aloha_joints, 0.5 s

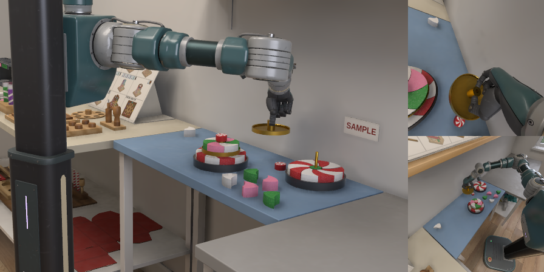R joints 82 87 -91 107 85 -44 3, 497 -370 918, 0 0 -100, 95 32 0, 9, tips 17 30 107, 19 63 108, 7 44 64, -9 41 57, -21 40 53. Torso joints 672. Base. Camera -1097 -1002 1307, 85 46 -24, 48 -87 3
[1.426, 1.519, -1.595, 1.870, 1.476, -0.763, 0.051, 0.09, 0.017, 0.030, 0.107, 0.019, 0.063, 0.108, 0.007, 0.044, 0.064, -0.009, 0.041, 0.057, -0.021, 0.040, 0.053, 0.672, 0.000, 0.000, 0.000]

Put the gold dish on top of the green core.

[1.392, 1.744, -1.576, 1.720, 1.863, -0.795, -0.485, 0.00, 0.018, 0.041, 0.102, 0.020, 0.049, 0.101, 0.007, 0.045, 0.063, -0.010, 0.043, 0.056, -0.021, 0.041, 0.051, 0.672, 0.000, 0.000, 0.000]
